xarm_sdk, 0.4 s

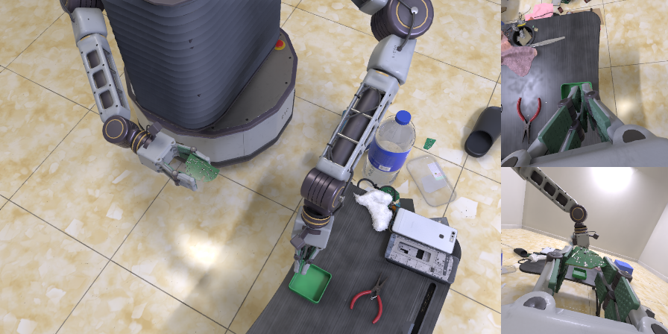R 481 291 491, 1 100 1, 100 -1 1, 51. L 517 605 386, 39 7 -92, 20 -98 1, 3. Camera 903 705 1500, -43 -26 -86, -50 86 -2
right.set_servo_cartesian([481.3, 290.8, 491.1, 52.8, -89.4, -143.7])
right.set_gripper_position(384)
left.set_servo_cartesian([517.3, 604.5, 386.0, 179.5, -23.1, 11.8])
left.set_gripper_position(26)

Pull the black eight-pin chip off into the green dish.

right.set_servo_cartesian([481.3, 290.8, 491.2, 45.9, -89.4, -136.8])
right.set_gripper_position(310)
left.set_servo_cartesian([519.7, 633.6, 342.5, 179.8, -22.9, 13.4])
left.set_gripper_position(0)
